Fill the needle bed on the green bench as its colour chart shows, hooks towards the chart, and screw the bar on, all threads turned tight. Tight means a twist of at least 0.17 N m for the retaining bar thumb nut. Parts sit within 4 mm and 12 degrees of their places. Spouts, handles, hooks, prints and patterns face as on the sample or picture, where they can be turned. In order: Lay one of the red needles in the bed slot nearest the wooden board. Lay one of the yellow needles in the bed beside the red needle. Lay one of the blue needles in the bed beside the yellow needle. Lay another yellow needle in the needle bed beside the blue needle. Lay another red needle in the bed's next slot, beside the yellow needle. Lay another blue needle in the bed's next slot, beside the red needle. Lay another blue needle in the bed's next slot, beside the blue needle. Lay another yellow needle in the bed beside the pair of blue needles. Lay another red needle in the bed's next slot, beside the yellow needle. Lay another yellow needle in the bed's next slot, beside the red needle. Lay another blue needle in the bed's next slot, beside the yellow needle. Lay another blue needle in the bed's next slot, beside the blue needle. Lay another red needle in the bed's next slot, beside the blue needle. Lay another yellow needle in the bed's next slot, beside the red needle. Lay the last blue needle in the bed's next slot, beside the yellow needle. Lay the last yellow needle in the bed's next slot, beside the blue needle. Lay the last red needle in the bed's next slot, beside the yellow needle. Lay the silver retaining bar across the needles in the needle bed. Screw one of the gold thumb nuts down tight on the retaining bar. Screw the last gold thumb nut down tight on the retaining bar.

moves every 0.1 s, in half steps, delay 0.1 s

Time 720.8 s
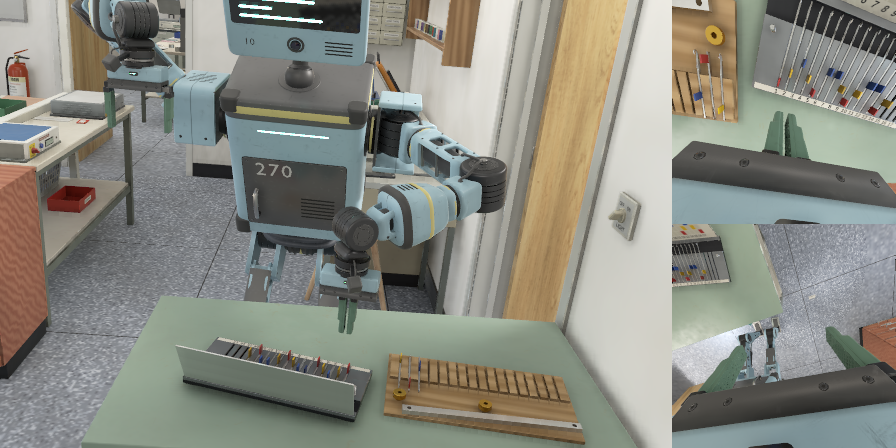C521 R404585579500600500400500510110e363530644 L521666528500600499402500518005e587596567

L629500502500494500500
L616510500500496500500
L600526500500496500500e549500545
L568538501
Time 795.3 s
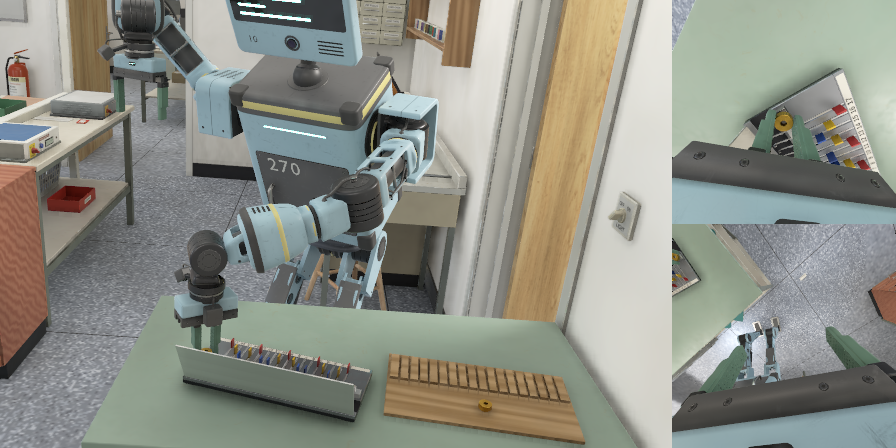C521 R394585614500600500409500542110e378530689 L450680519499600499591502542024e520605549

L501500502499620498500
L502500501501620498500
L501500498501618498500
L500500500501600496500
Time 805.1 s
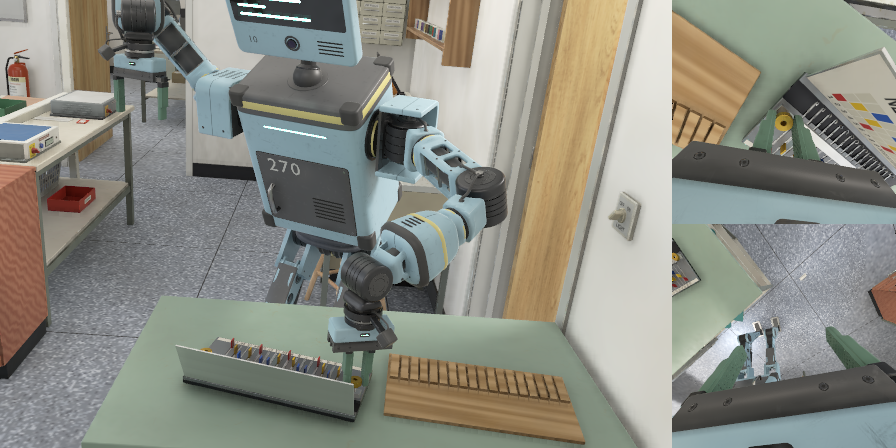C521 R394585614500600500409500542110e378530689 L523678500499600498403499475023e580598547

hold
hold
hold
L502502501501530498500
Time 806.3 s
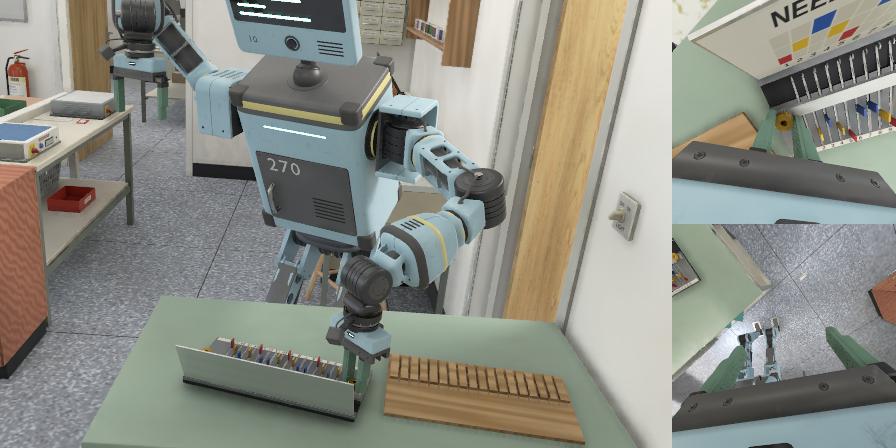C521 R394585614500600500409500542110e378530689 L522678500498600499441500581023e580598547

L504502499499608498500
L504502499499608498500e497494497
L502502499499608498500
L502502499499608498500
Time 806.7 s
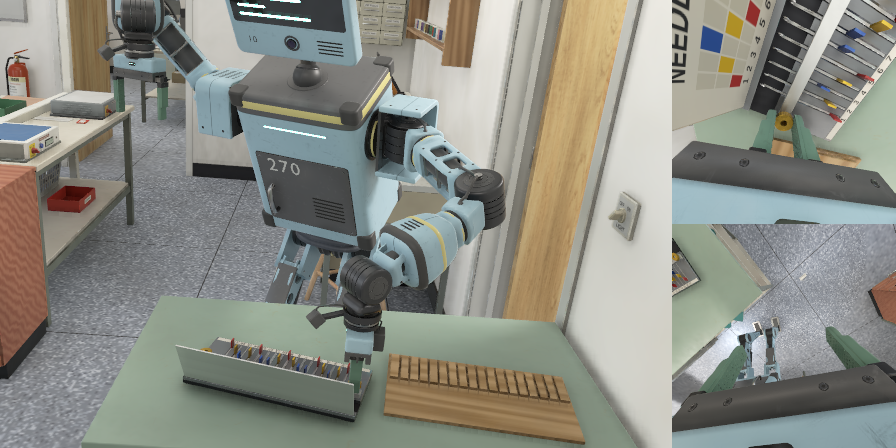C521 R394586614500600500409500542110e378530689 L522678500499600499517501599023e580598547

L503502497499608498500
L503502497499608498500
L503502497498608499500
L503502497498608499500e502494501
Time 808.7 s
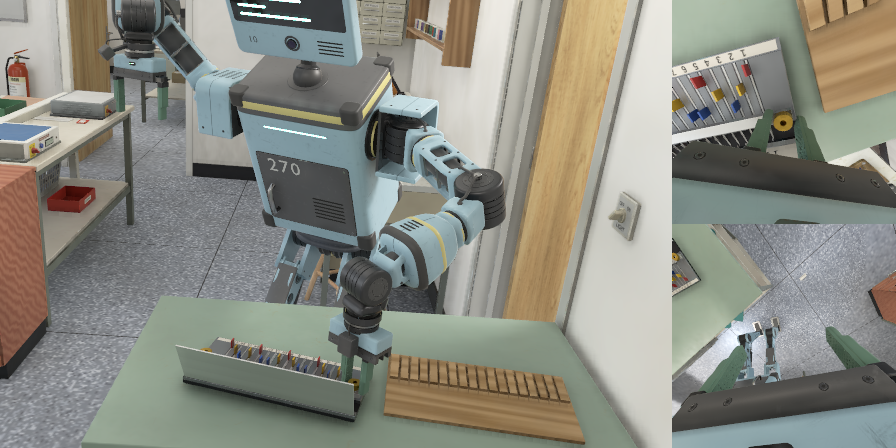C521 R394585614500600500409500542110e378530689 L523679500499600498578500437031e579598547

L500502500499398502500
L500500500499386502500
L500500500502382501500e498498499
L500500500502382501500
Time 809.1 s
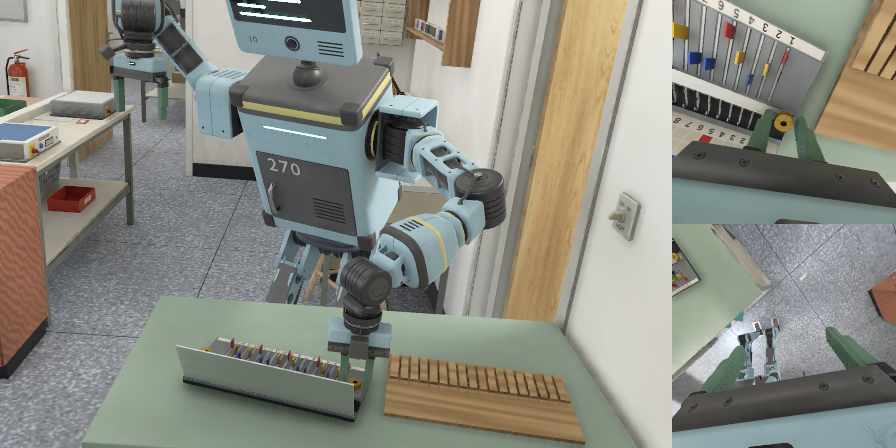C521 R394585614500600500409500542110e378530689 L523679500499600498600501502031e580598547

L500500500500384500500
L502500501500384500500
L500500500499382502500e500498500
L500500500499382502500
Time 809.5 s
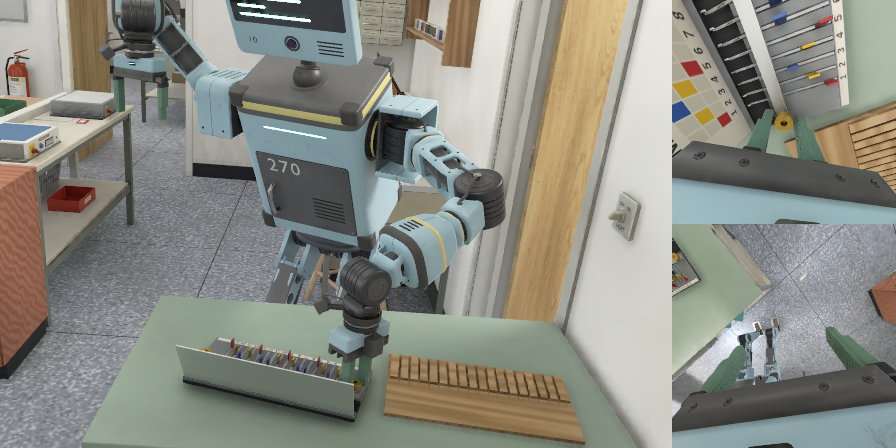C521 R394585614500600500409500542110e378531689 L523679500499600499563501578031e580598547

L498500499500382500500
L500502500500384500500
L500500500500382500500e500498500
L502498501500382500500
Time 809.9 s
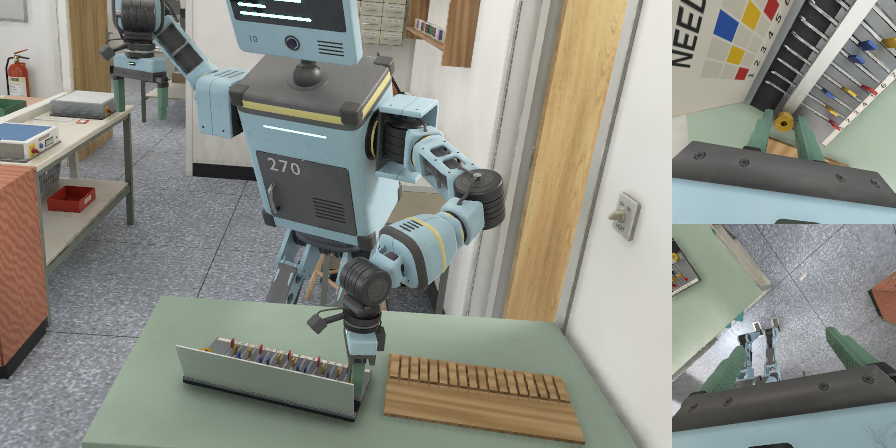C521 R394585614500600500409500542110e378530689 L522679500499600499482501598031e579599547

L500498500499384502500
L500500500499384502500
L500500500500382500500e500498500
L500500500500382500500
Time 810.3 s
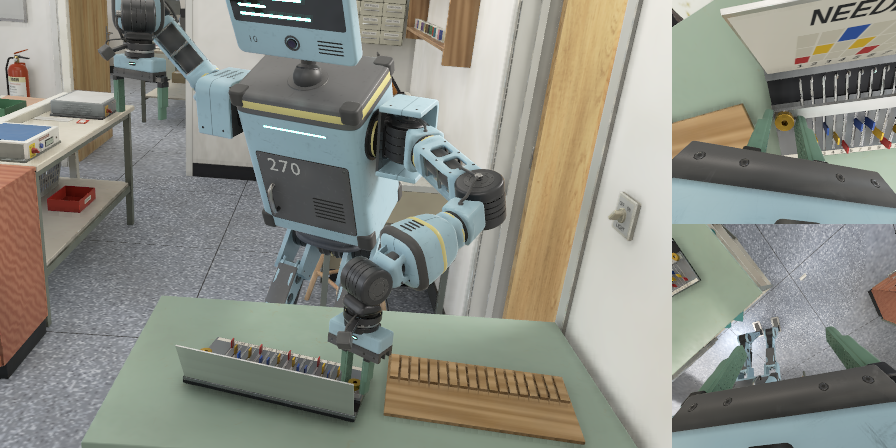C521 R394585614500600500409500542110e378530689 L523679500499600498413500550031e580599547

L498500499500384500500
L500500500500382500500e498498499
L500500500499382502500
L500500500499382502500
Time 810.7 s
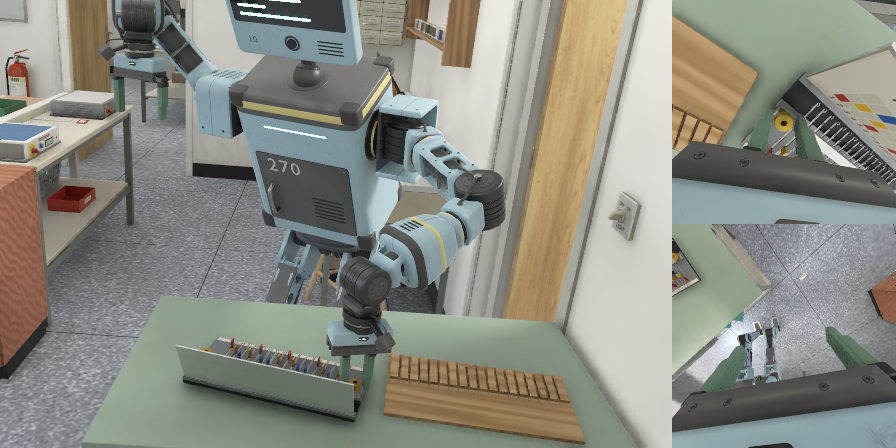C521 R394585614500600500409500542110e378530689 L523679500499600499406499466031e579599547

L502500501500382500500
L501500498500384500500e498496499
L500500500500384500500
L500500500499392502500
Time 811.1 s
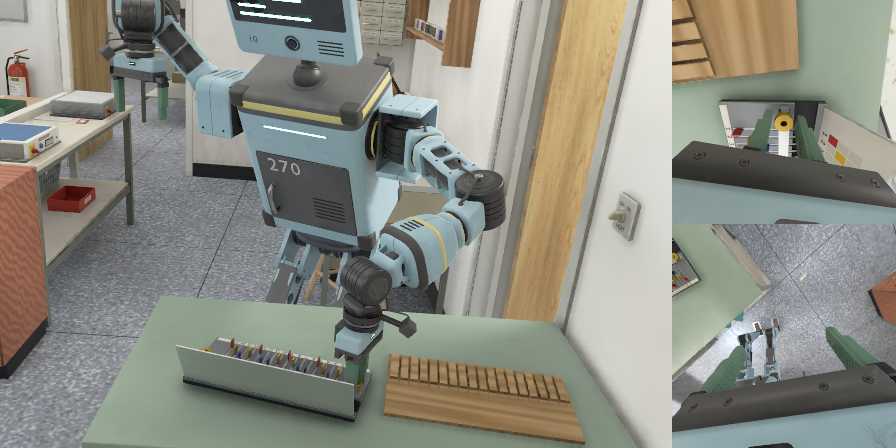C521 R394585614500600500409500542110e378530689 L523679500499600498465498406031e580599547

L500500500499412502500
L500500500500440500469
L500500500502472501500
hold
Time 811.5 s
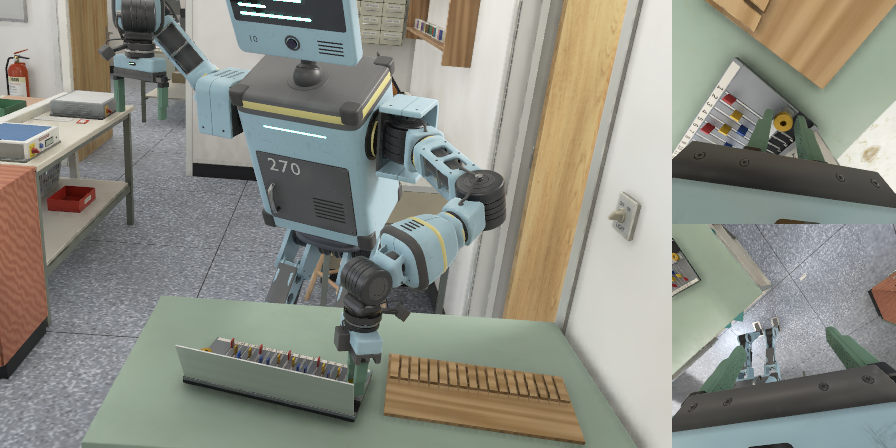C521 R394585614500600500409500542110e378530689 L523679500499600498529498404025e580599547

L501500498500500500500
L501500498500520500500
L501500498500552500500
L501500498500582500500e497494497
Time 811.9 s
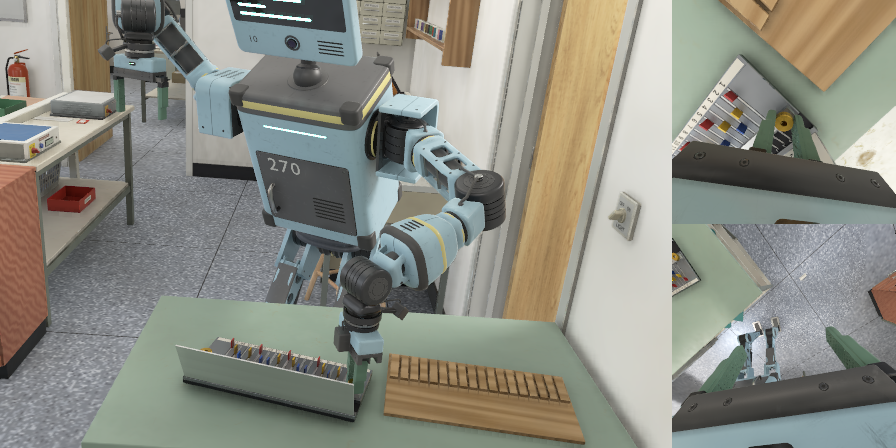C521 R394585614500600500409500542110e378530689 L523679500499600499527499404023e580599547

L501500498501602498500
L501500498501614498500
L500500500500616500500
L500502500500616500500
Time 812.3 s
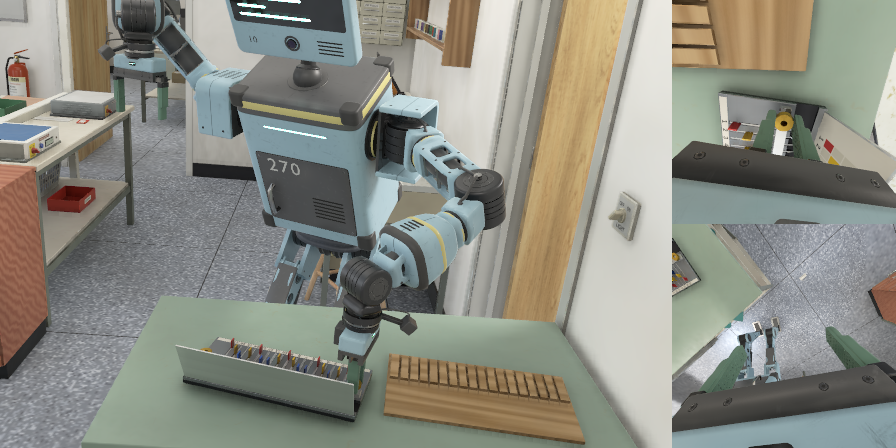C521 R394585614500600500409500542110e378530689 L523679500499600499458499409023e580599547

L500502500499618498500e498496499
L500502500498618499500
L500502500500616500500
L500502500501616498500
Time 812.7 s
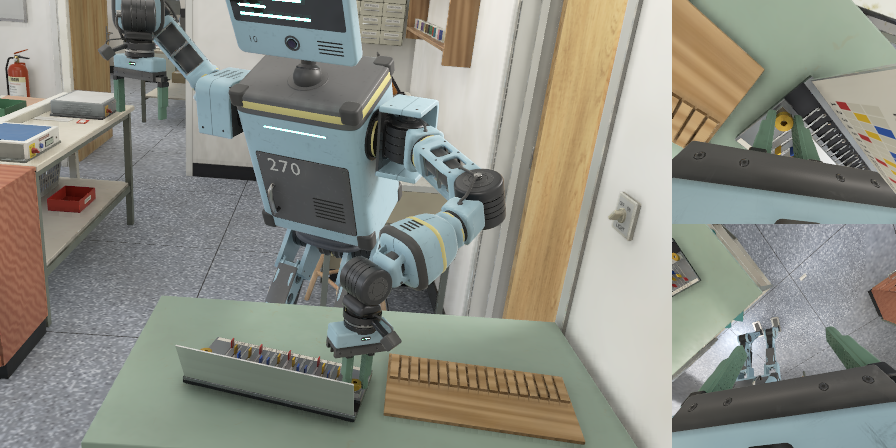C521 R394585614500600500409500542110e378530689 L523679500499600499404498473023e580598547

L500502500501618498500e498496499
L502502501500618500500
L502502501498616499500
L502502501499616498500
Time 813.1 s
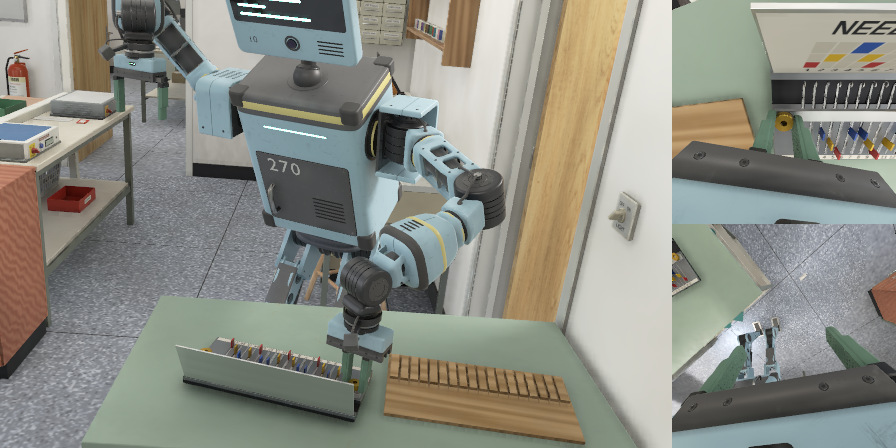C521 R394586614500600500409500542110e378530689 L522679500498600499417499556023e580598547

L502502501499618498500
L502502501499618498500e498494499
L502502501499616498500
L502502501499618498500
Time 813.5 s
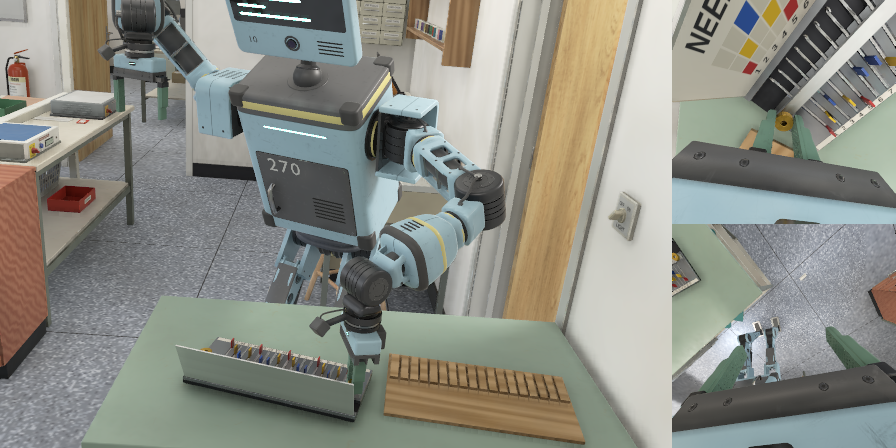C521 R394585614500600500409500542110e378530689 L522679500499600499488501599023e580598547

L502502501498618499500
L502502501498616499500
L502502501498616499500e499496498
L501502498498618499500
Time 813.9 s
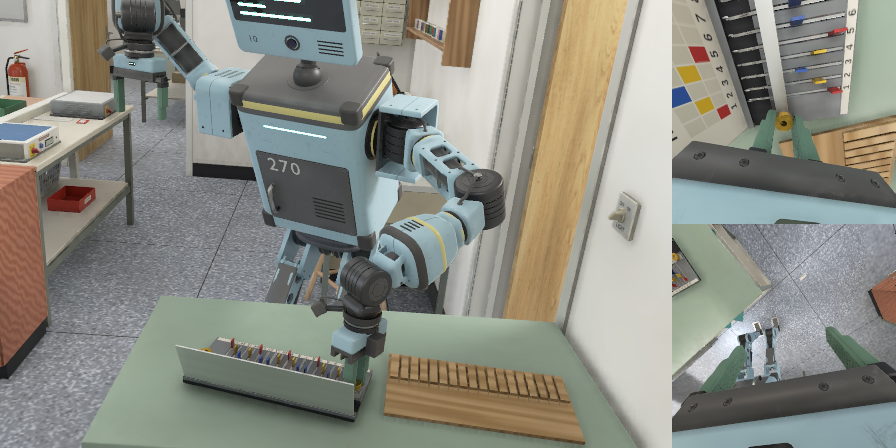C521 R394586614500600500409500542110e378530689 L522679500499600499568502574023e580599547

L500502500498618499500
L500502500498618499500
L500502500498618499500
L500502500498606499500e497496497
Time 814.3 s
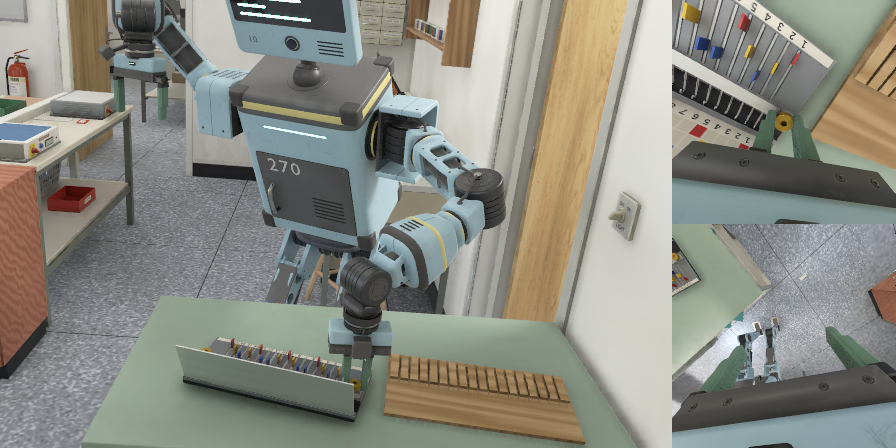C521 R394585614500600500409500542110e378530689 L523679500499600499600501496023e580598547

L500502500498588499500
L500502500500560500500
L500502500500528500500
hold
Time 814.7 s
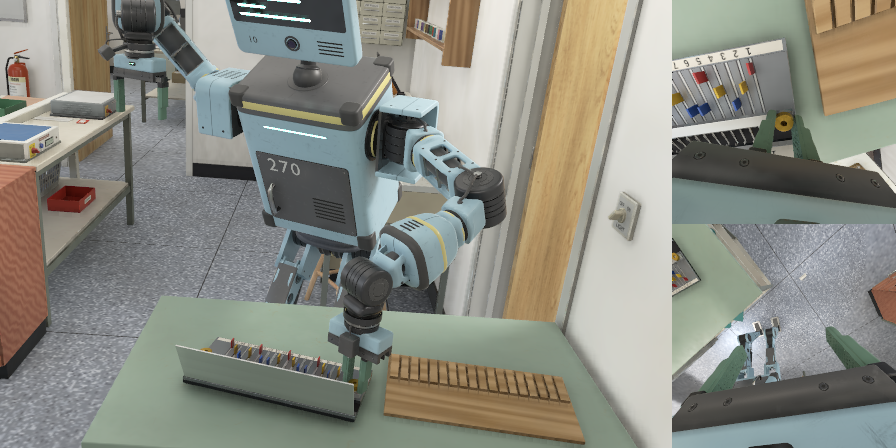C521 R394585614500600500409500542110e378531689 L523679500499600499577500437023e580598547

hold
L500502500500500500510
L500502500500500500508
hold
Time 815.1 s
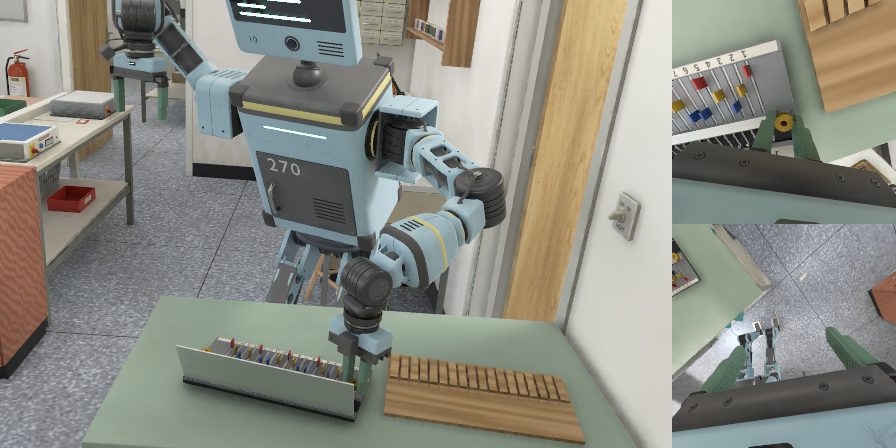C521 R394585614500600500409500542110e378531689 L523679500499600499575500434030e580598547

hold
L500500500500494500500
L500500500500466500500
L501500498500434500500
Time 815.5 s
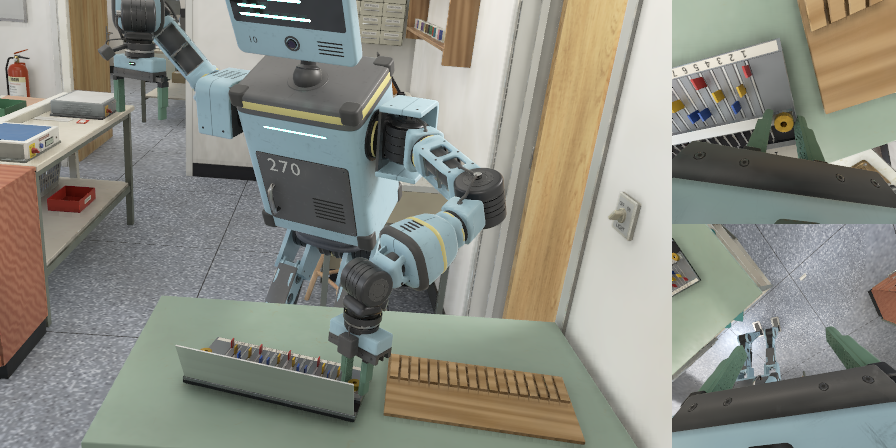C521 R394585614500600500409500542110e378531689 L523679500499600499576500435031e580598547

L501500498500406500500
L500500500500392500500
L500500500500384500500e500496500
L500500500499382502500
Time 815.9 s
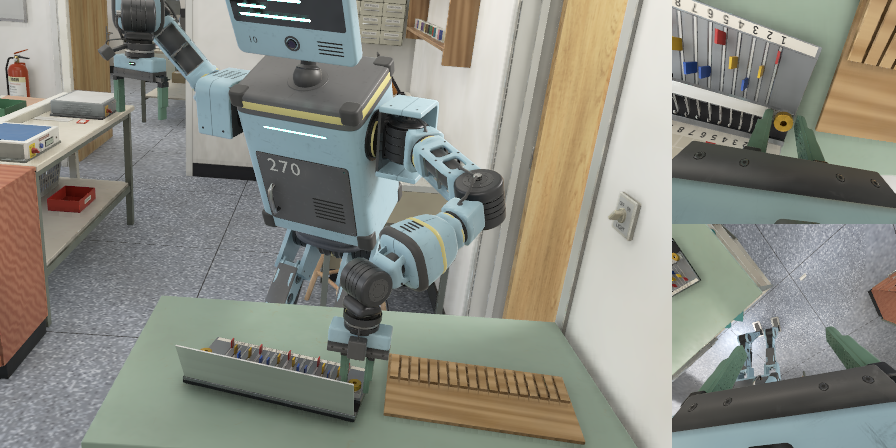C521 R394585614500600500409500542110e378531689 L523679500499600499600501492031e580599547

L498498499499382502500
L500500500500382500500
L500500500500384500500e498496499
L500500500499384502500
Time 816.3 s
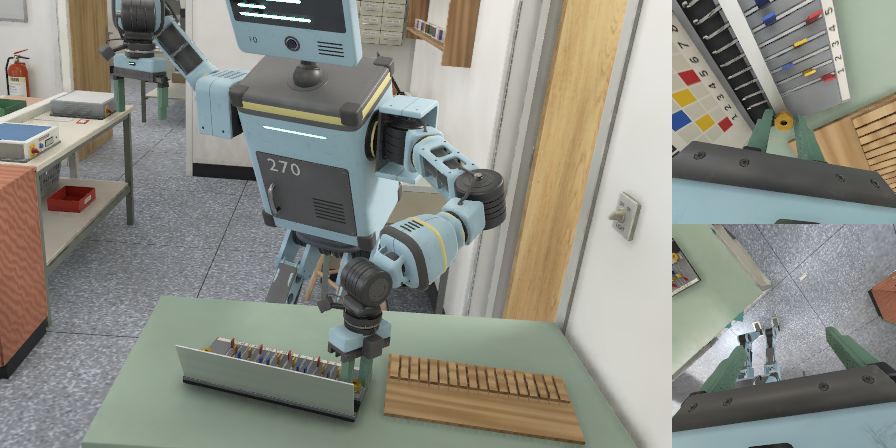C521 R394585614500600500409500542110e378531689 L523679500499600498562502578031e579598547

L500498500499382502500
L500500500502382501500
L500500500502384501500
L500500500500384500500e498496499
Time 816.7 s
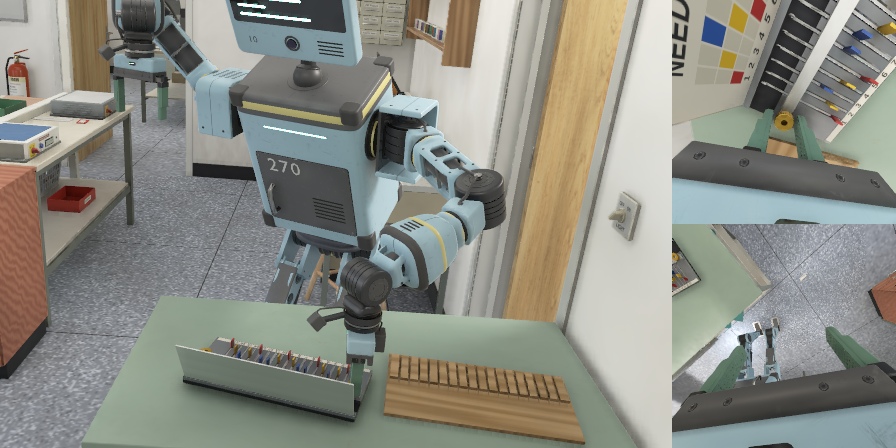C521 R394585614500600500409500542110e378530689 L523679500499600499491501600031e580599547

L500500500500382500500
L498500499499382502500
L502502501500384500500
L502500501500384500500e502496501
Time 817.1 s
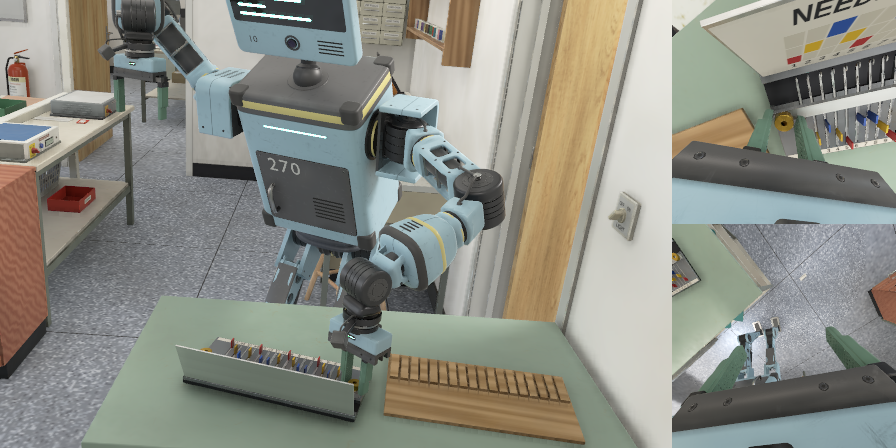C521 R394585614500600500409500542110e378530689 L523679500499600499419500558031e579599547

L500500500500382500500
L498498499500382500500
L500500500500384500500
L500500500499384502500
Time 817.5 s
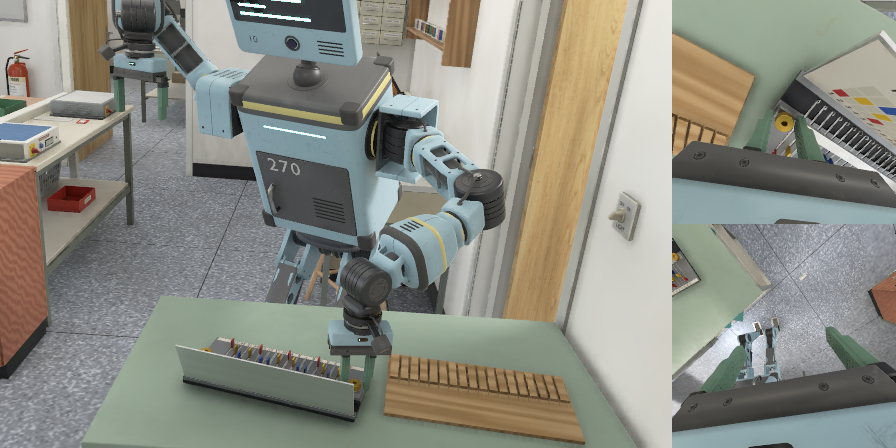C521 R394585614500600500409500542110e378530689 L523679500499600499406499466031e580599547

L500500500499382502500e499496498
L500500500500382500500
L500500500500384500500
L500500500500386500500
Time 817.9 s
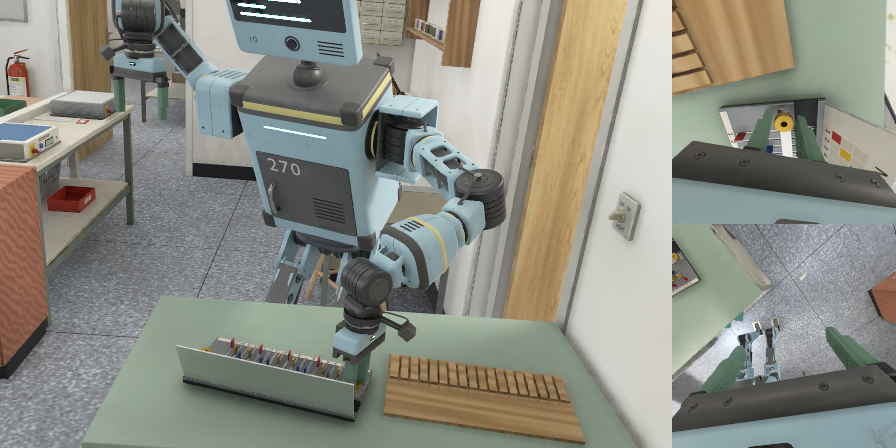C521 R394586614500600500409500542110e378531689 L523679500499600498455498410031e580598547

L500500500500402500500
L500500500500424500469
L500500500500458500500
L500500500500484500500
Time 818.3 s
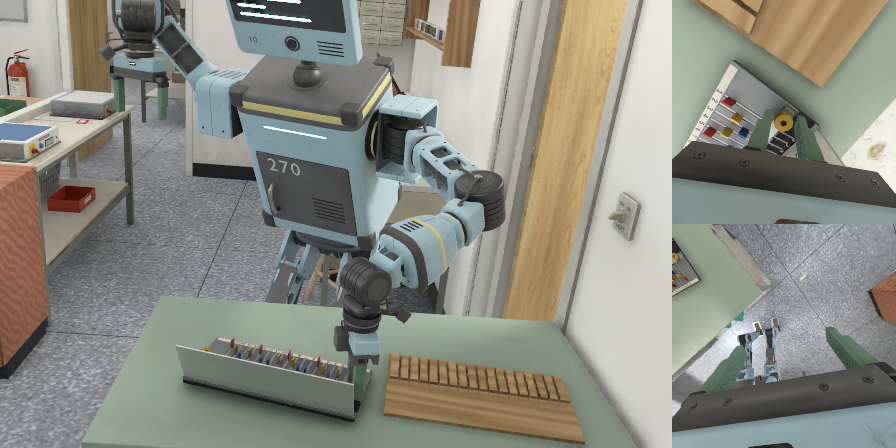C521 R394585614500600500409500542110e378531689 L523679500499600498525499403025e580599547

L501500498
L501500498500506500500
L501500498500534500500e498494499
L501500498500568500500
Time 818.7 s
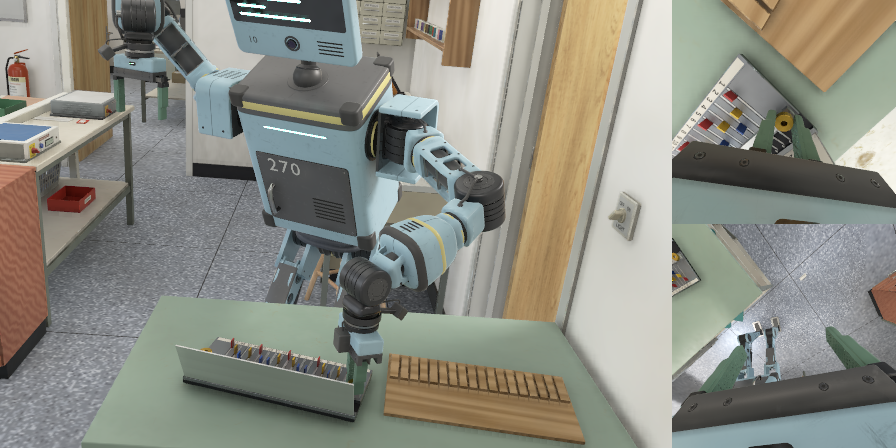C521 R394585614500600500409500542110e378531689 L523679500499600499531499405023e580599547

L501500498500594500500
L501500498500610500500
L500500500500616500500
L500500500500616500500e499494498
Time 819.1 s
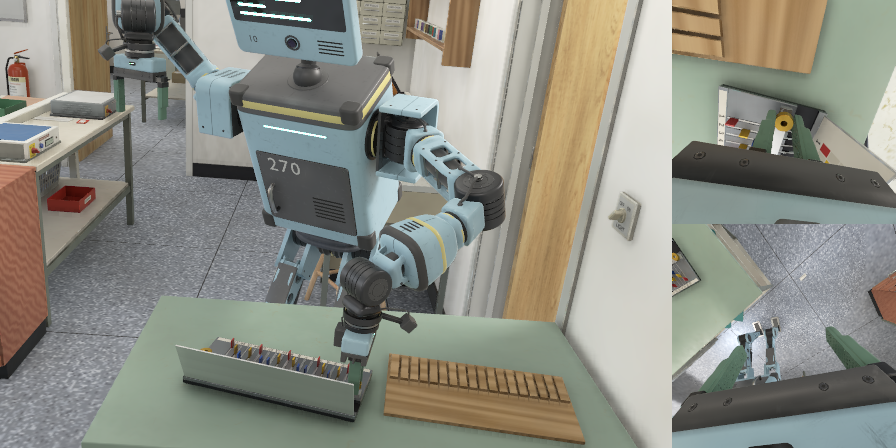C521 R394585614500600500409500542110e378530689 L523679500499600499468498405023e580599547

L500500500501618498500
L500500500499618498500
L500500500500618500500
L500500500501618498500
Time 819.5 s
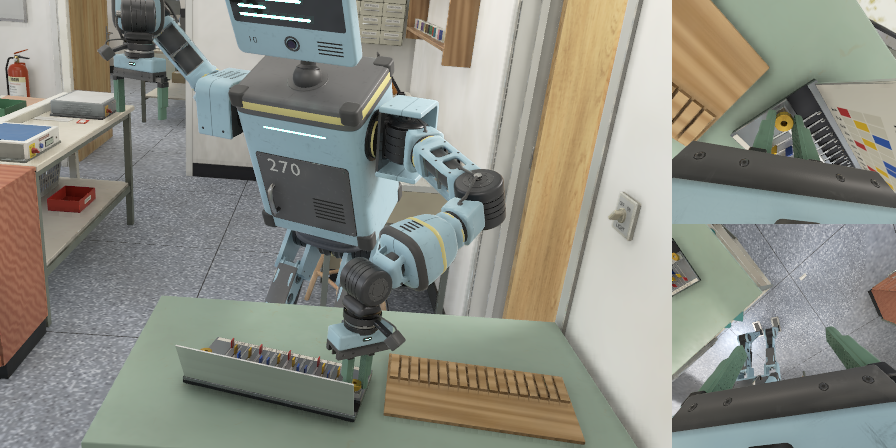C521 R394585614500600500409500542110e378531689 L523679500499600499407498462023e580599547

L500500500499616498500e498496499
L500500500500618500500
L502500501501618498500
L502502501499618498500
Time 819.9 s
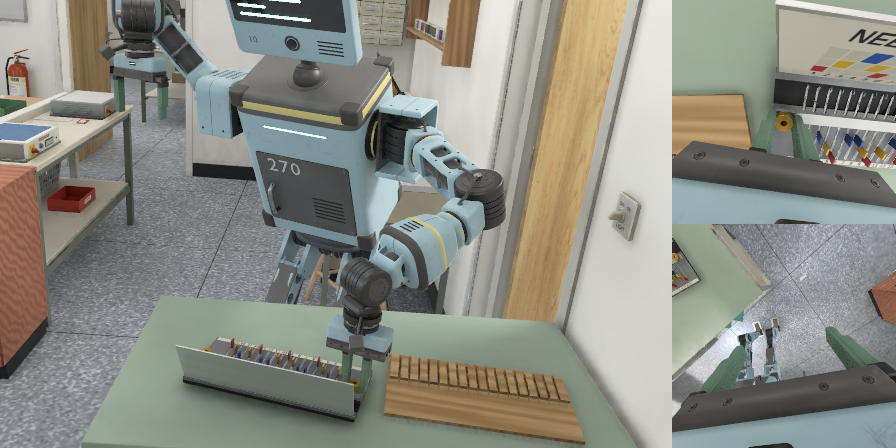C521 R394585614500600500409500542110e378530689 L522679500499600499411499546023e580599547

L502502501498616499500e499494498
L502502501498616499500
L502502501498618499500
L502502501498618499500
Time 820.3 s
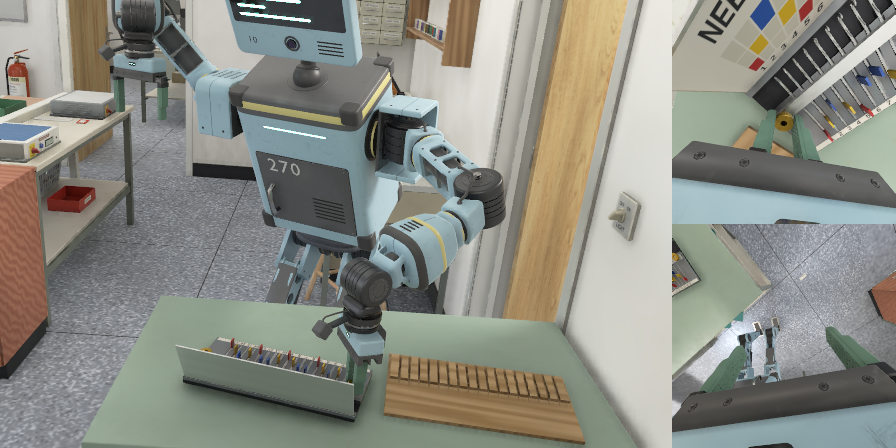C521 R394586614500600500409500542110e378531689 L522679500498600499488501599023e579598547

L502502501498618499500
L502502499498616499500
L502502499498616499500e500494500
L501502498498618499500
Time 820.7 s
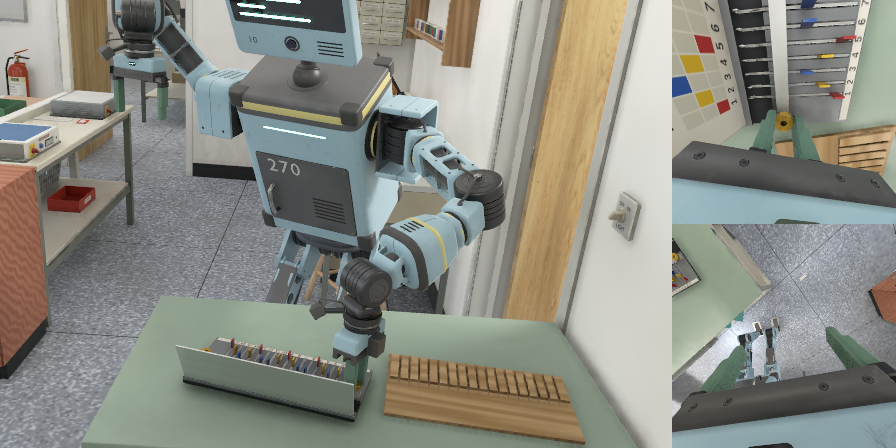C521 R394585614500600500409500542110e378531689 L522679500499600499560501580023e580599547

L501502498498618499500
L501502498498618499500
L501502498498616499500
L500502500498614501500e502496501
